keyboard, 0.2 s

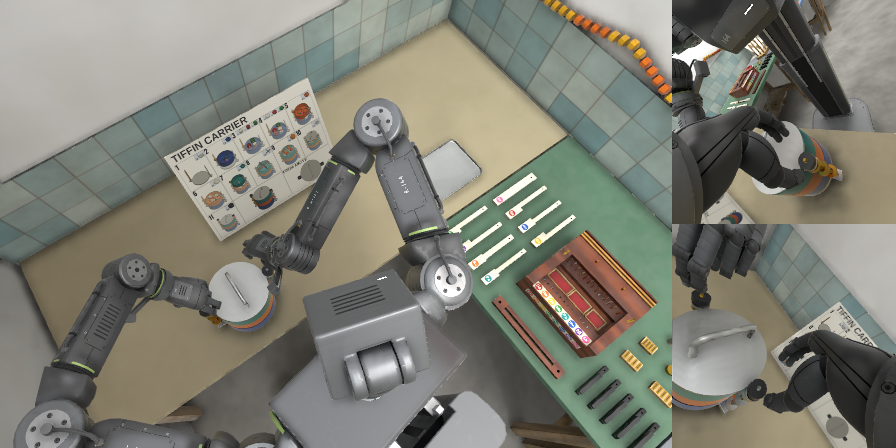R -174 1023 319, -5 100 -1, -85 -4 53, 48, tips 12 9 104, 20 69 105, 5 70 105, -8 34 55, -18 33 50. L -307 1014 207, 0 100 0, -99 0 16, 48, tips 12 -9 104, 20 -70 105, 6 -70 105, -9 -34 56, -18 -33 50. Base. Camera 2026, 0 93 37, 100 0 0

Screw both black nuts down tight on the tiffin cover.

R> a8 r30 w23 e2 j4 L> d10 r41 s12 x1
